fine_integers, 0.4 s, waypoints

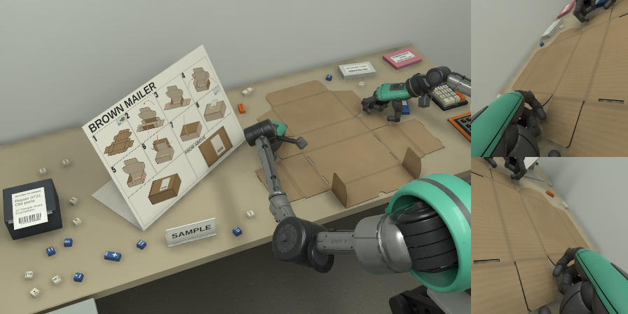R 643 -181 1, 10 10 -99, 71 69 15, 30, tips 16 16 107, 16 78 107, 6 43 75, -10 41 66, -21 39 60. L 648 163 1, 10 -10 -99, -70 70 -14, 30, tips 16 -16 107, 16 -78 107, 6 -43 74, -10 -40 66, -21 -39 60. Base. Camera -315 752 1089, 64 -31 -70, -43 -90 0
64312,-18133,71,12014,28367,2088,2990,1554,1594,10688,1593,7833,10741,600,4336,7469,-969,4067,6613,-2089,3933,5966,64846,16274,68,-11754,28478,-2062,2973,1556,-1594,10691,1617,-7783,10720,618,-4350,7414,-974,-4001,6612,-2090,-3930,5964,0,0,0

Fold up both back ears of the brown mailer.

64385,-17074,-162,12061,28380,2117,3010,1624,1570,10695,1592,7830,10736,601,4336,7490,-975,4085,6608,-2148,3931,5965,64836,15196,-165,-11757,28491,-2094,2969,1576,-1616,10712,1616,-7792,10724,618,-4390,7419,-978,-4002,6570,-2064,-3932,5969,-5,0,1
